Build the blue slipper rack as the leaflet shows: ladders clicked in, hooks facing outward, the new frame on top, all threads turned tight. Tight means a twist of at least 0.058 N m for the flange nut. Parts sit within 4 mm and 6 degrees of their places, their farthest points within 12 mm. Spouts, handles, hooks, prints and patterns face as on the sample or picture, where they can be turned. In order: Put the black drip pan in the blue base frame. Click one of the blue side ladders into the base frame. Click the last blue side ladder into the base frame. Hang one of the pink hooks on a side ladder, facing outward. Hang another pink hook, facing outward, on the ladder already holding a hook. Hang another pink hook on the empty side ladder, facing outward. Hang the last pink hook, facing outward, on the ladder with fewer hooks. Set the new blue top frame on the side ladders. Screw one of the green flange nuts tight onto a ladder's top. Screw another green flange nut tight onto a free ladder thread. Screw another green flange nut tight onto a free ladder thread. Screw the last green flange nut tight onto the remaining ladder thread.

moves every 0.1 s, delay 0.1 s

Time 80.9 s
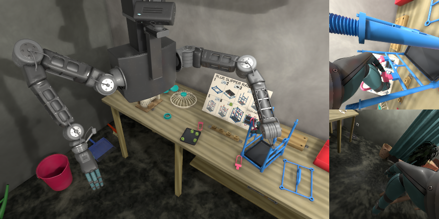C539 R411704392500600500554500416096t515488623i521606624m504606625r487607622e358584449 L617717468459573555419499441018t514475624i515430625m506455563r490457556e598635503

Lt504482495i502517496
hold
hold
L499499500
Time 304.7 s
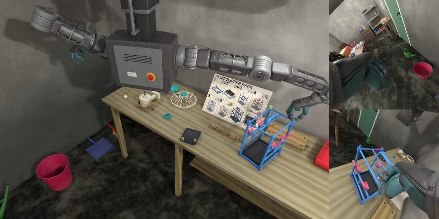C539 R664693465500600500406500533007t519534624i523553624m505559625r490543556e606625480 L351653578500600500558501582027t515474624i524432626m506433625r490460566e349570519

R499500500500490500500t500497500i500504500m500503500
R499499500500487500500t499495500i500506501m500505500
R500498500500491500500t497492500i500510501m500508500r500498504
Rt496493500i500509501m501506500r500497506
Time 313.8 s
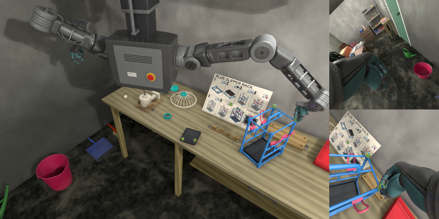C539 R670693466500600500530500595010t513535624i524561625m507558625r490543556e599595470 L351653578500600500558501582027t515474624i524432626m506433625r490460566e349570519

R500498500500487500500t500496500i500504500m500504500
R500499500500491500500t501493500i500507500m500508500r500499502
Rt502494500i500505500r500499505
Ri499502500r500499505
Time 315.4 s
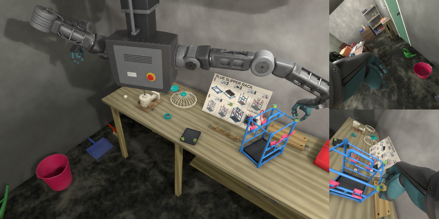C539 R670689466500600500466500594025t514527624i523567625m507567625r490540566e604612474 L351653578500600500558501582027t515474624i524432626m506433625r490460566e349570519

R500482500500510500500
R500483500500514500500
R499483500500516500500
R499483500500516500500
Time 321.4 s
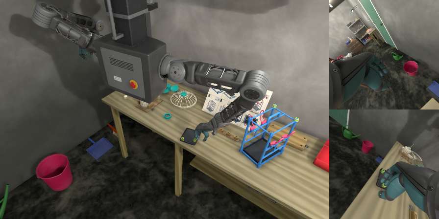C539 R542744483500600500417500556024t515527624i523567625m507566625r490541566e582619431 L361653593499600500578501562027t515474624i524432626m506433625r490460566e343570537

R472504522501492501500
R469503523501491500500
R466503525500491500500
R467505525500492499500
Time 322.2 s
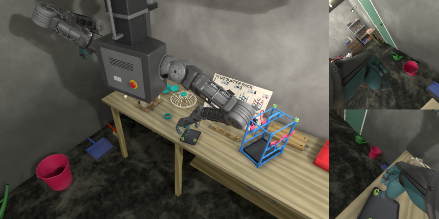C539 R519750498500600500408500538024t515527624i523567625m507566625r490541566e570651424 L361653593500600500578501562027t515474624i524432626m506433625r490460566e343570537

R499504500
hold
R501501500
R500501500
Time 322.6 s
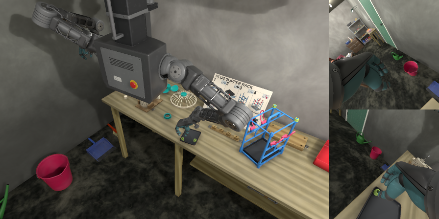C539 R518751498500600500407500537024t515527624i523567625m507566625r490541566e569652424 L361653593500600500578501562027t515474624i524432626m506433625r490460566e343570537

hold
hold
hold
R502505499
R503509499
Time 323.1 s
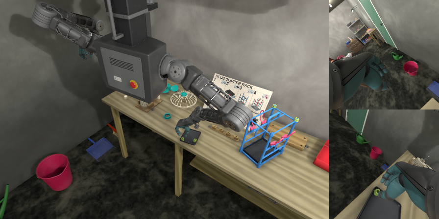C539 R519752498500600500407500537024t515527624i523567625m507566625r490541566e569653424 L361653593500600500578501562027t515474624i524432626m506433625r490460566e343570537

R503511499
R502511499
R502509499
R502507500
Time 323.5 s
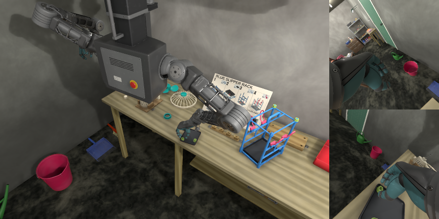C539 R520756498500600500407500537024t515527624i523567625m507566625r490541566e567655425 L361653593500600500578501562027t515474624i524432626m506433625r490460566e343570537

R503505500
R503503499
R504502499
R506501499
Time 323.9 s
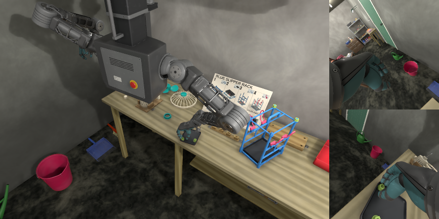C539 R521758497500600500407500537024t515527624i523567625m507566625r490541566e567656425 L361653593500600500578501562027t515474624i524432626m506433625r490460566e343570537

R506501500
R505503499
R504505499
R504506498
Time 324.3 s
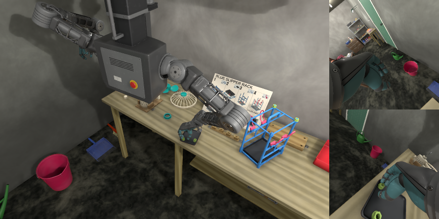C539 R523758498499600501407499537024t515527624i523566625m507566625r490541566e568655425 L361653593500600500578501562027t515474624i524432626m506433625r490460566e343570537

R505507498
R506507498m500501501
R506507498
Ri500498501
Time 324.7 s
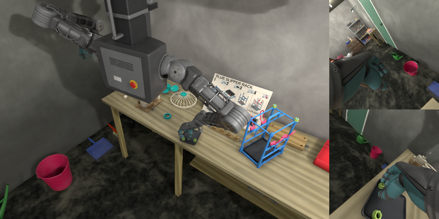C539 R524758498498600501407498537024t515527624i523567625m507565625r490541566e568655425 L361654593500600500578501562027t515474624i524432626m506433625r490460566e343570537

Rm499502501
hold
hold
R502502497i501502501m500503501
R502498497i501503501
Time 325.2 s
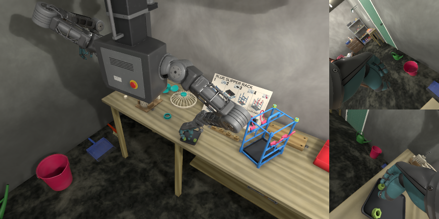C539 R524758498499600501407498537023t515527624i523564625m506566625r490541566e568654425 L361654593500600500578501562027t515474624i524432626m506433625r490460566e343570537

R502498499i501502501
R502500502i500501500m501499500
R502504502
R500507500
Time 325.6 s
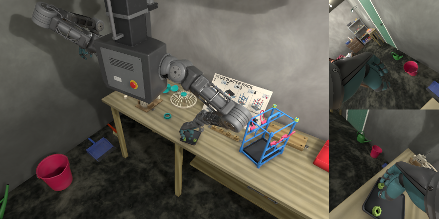C539 R525758498500600500407500537025t515527625i524567626m506567626r490541566e568655425 L361653593500600500578501562027t515474624i524432626m506433625r490460566e343570537

R500507499
Ri500501500
Rm500501500
Ri500502501
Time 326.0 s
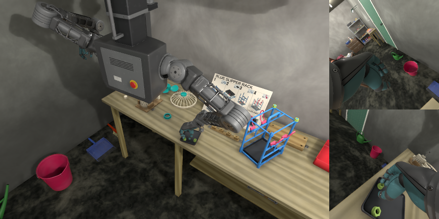C539 R525758498499600501407499537023t515527625i524565624m506565625r490541566e568655425 L361654593500600500578501562027t515474624i524432626m506433625r490460566e343570537

Ri500503501
R501500498
R501494498m500502501
R501484499i500502501m500501501
R501478500i500499500
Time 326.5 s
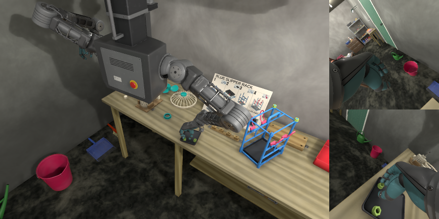C539 R525757498500600500407500537025t515527625i524567625m507567625r490541566e570652425 L361653593500600500578501562027t515474624i524432626m506433625r490460566e343570537

R500484500m500499500
hold
hold
hold
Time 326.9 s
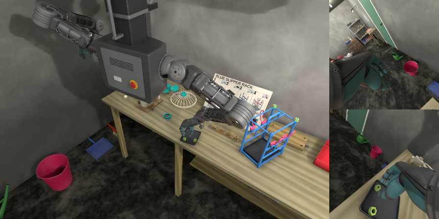C539 R525751498500600500407500537025t515527624i524566625m507566626r490541566e571649425 L361653593500600500578501562027t515474624i524432626m506433625r490460566e343570537

R499504501
R496508502
R493513502
R493516502
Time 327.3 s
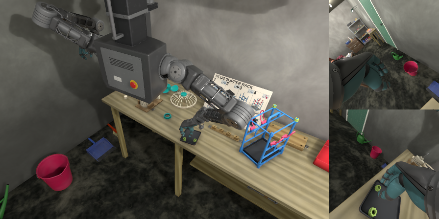C539 R524753498500600500407500537025t515527624i524566625m507566626r490541566e569652425 L361653593500600500578501562027t515474624i524432626m506433625r490460566e343570537

R495514501
R499511500
R501508500
R501506500
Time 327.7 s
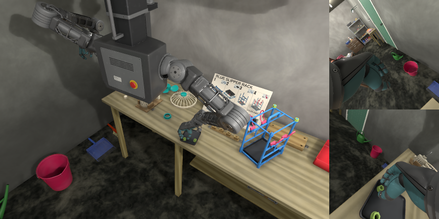C539 R523759498500600500407500537025t515527624i524566625m507566626r490541566e567657425 L361653593500600500578501562027t515474624i524432626m506433625r490460566e343570537

R501504500
R502503500
hold
hold
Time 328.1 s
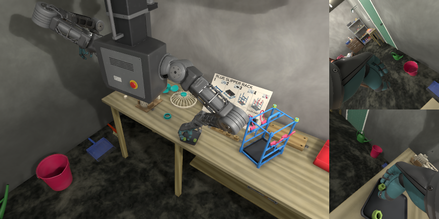C539 R523761498500600500407500537024t515527624i524566625m506566625r490541566e566658425 L361653593500600500578501562027t515474624i524432626m506433625r490460566e343570537

Rm500501500
hold
Rt500505500i500495500m500495500
Rm500495500
Rt500505500i500495500m500495500
Rt500505500i500496500m500496500
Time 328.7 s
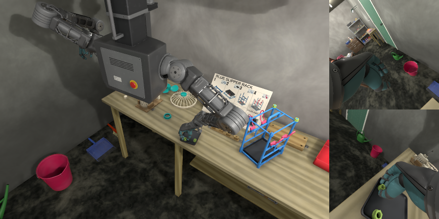C539 R523761498500600500407500537015t515531625i524562626m506561625r490541566e566658425 L361653593500600500578501562027t515474624i524432626m506433625r490460566e343570537

Rt500504499i500498499m500498499r500500499
Rt500508497i499496498m500497498r500500497
Rt501511496i499495498m499495497
Rr500500497
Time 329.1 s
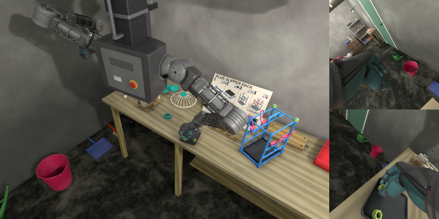C539 R523761498500600500407500537012t515534624i524560625m506560625r490541564e566658425 L361653593500600500578501562027t515474624i524432626m506433625r490460566e343570537

Rr500500497
hold
Rr500500497
R500499500
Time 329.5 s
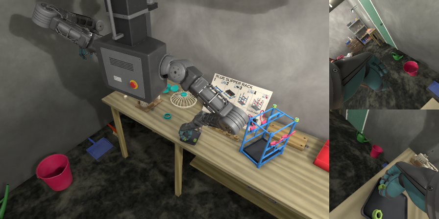C539 R523761498500600500407500537011t515534624i524560625m506560625r490541560e566658425 L361653593500600500578501562027t515474624i524432626m506433625r490460566e343570537

R500495500r500501497
R501489499
R505480498500497500500
R509473497500493500500t500509498r500501498
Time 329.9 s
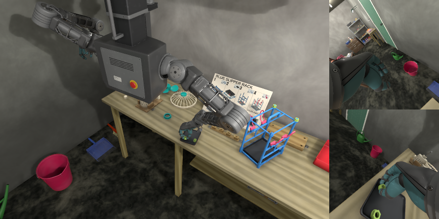C539 R524756498500600500407500536011t515534624i524560625m506560625r490542558e569654425 L361653593500600500578501562027t515474624i524432626m506433625r490460566e343570537

R518468494500490500500
R527467491500487500500
R533468489500484500500
R534470488500483500500
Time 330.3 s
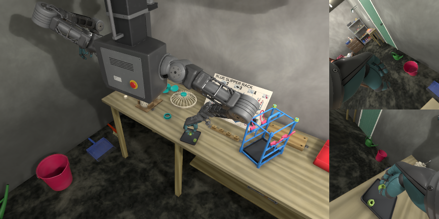C539 R535742495500600501401500517011t515534624i524560625m506560625r490542556e577638427 L361654593500600500578501562027t515474624i524432626m506433625r490460566e343570537

R533472488499483500500
R532474488499483500500
R532475489500482500500
R531476488500482500500
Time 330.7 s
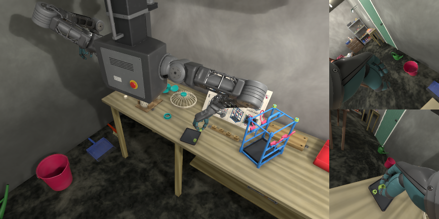C539 R549730490500600500400500491011t515534624i524560625m506560625r490542556e582623431 L361653593500600500578501562027t515474624i524432626m506433625r490460566e343570537

R530476489500482500500
R529476489499482500500
R529476489499482500500
R529476488500482500500
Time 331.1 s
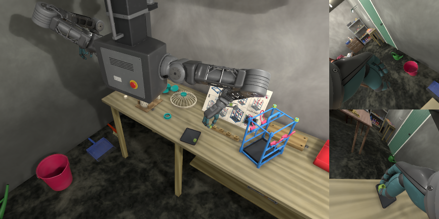C539 R562719486500600500407500464011t515534624i524560625m506560625r490542556e583612433 L361653593500600500578501562027t515474624i524432626m506433625r490460566e343570537

R529475488500482500500
R529475489499482500500e499475506
R528475489499482500500
R529475489500481500500
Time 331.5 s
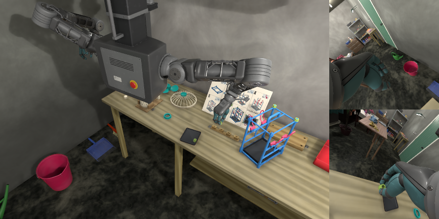C539 R574708482500600500420500440011t515534624i524560625m506560625r490542556e582601436 L361653593500600500578501562027t515474624i524432626m506433625r490460566e343571537

R529474488500482500500
R529473488500482499500
R531472488500482499500
R532472488499483500500
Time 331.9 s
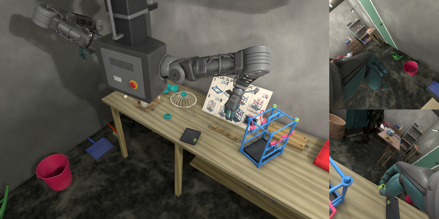C539 R587696477500600501439501420011t515534624i524560625m506560625r490542556e579590437 L361653593500600500578501562027t515474624i524432626m506433625r490460566e343571537

R534471488499483500500
R534472488500484500500
R533478488500486500500
R529487489500489499500
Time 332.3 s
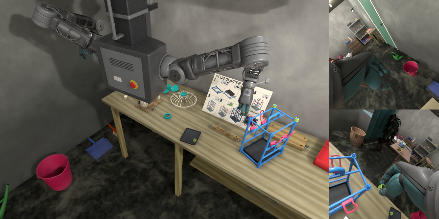C539 R602685473499600500460500408011t515534624i524560625m506560625r490542556e575583437 L361653593500600500578500562027t515474624i524432626m506433625r490460566e343571537

R519499493500493499500
R509507497499496500500
R502508499
R500504500
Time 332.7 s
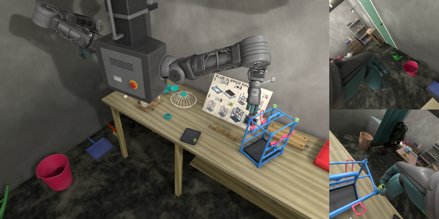C539 R608686471499600500467500406011t515534624i524560625m506560625r490542556e576584437 L361653593500600500578501562027t515474624i524432626m506433625r490460566e343571537

hold
R500501500
R500501500
hold
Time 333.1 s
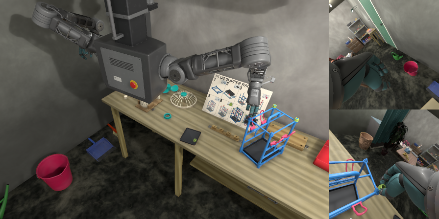C539 R608686471500600500466500406011t515534624i524560625m506560625r490542556e576584437 L361653593500600500578501562027t515474624i524432626m506433625r490460566e343570537

hold
R500503501
R500506502
R500505502
R500503501
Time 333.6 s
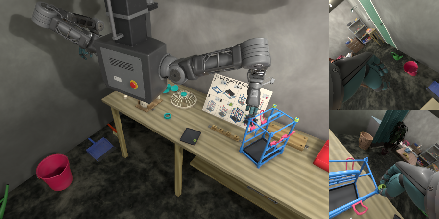C539 R608688472500600500466500406011t515534624i524560625m506560625r490542556e577586437 L361653593500600500578501562027t515474624i524432626m506433625r490460566e343571537

R500503500500501499500
R500504500501502500500
R500503500501505500500t499509497i499495499m501495499r500501500
R500503500500508500500
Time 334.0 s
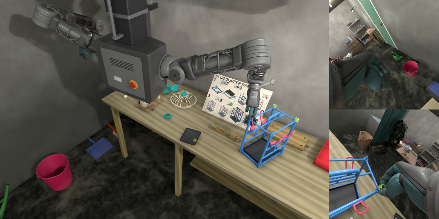C539 R608689472500600500463500407011t515534624i524560625m506560625r490543556e578587437 L361653593500600500578501562027t515474624i524432626m506433625r490460566e343571537

R500503500500512500500
R500503500500515500500
R500502500500516500500
R500502500500515500500
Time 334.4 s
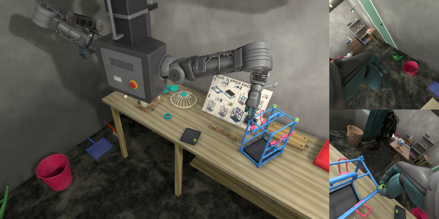C539 R608690472500600500444500417011t514534624i524559625m507561626r490543556e579590437 L361653593500600500578501562027t515474624i524432626m506433625r490460566e343571537

R500501500500509500500
R500500500500503500500t502509497m499494497
hold
hold
